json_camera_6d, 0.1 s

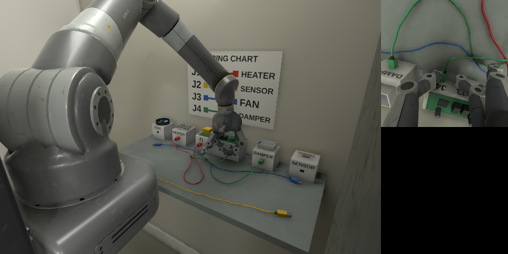R 159 95 905, 15 88 44, -92 -5 40, 11, tips 0 -20 175, 30 106 172, 0 15 177, -30 96 176. Base. Camera 467, -2 -94 -35
{"arm": {"position": [0.159, 0.095, 0.905], "rotation": [-0.374, 0.463, -0.803, -0.915, -0.046, 0.400], "gripper": 0.011, "thumb": [0.000, -0.020, 0.175], "index": [0.030, 0.106, 0.172], "middle": [0.000, 0.015, 0.177], "ring": [-0.030, 0.096, 0.176]}, "base": [0.000, 0.000, 0.000]}

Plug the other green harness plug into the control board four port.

{"arm": {"position": [0.158, 0.090, 0.902], "rotation": [-0.374, 0.464, -0.803, -0.916, -0.047, 0.399], "gripper": 0.014, "thumb": [0.000, -0.022, 0.175], "index": [0.030, 0.106, 0.172], "middle": [0.000, 0.017, 0.177], "ring": [-0.030, 0.095, 0.176]}, "base": [0.000, 0.000, 0.000]}
